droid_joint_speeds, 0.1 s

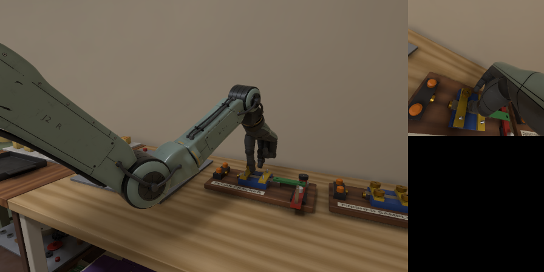R joints 23 38 83 4 -84 -6, 749 -251 70, 0 0 -100, 96 -27 0, 15, tips 19 32 149, 20 81 150, 8 52 89, -13 48 79. Torso joints 577. Base. Camera -17 -432 362, 87 43 -24, 44 -90 0

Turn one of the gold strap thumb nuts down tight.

[-0.20, -0.02, 0.05, -0.11, -0.02, 0.18, 0.87, 0.000, 0.000, 0.000, 0.000, 0.000, 0.000, 0.000, 0.000, 0.000, 0.000, 0.000, 0.000, -0.001, 0.000, 0.000, -0.01]
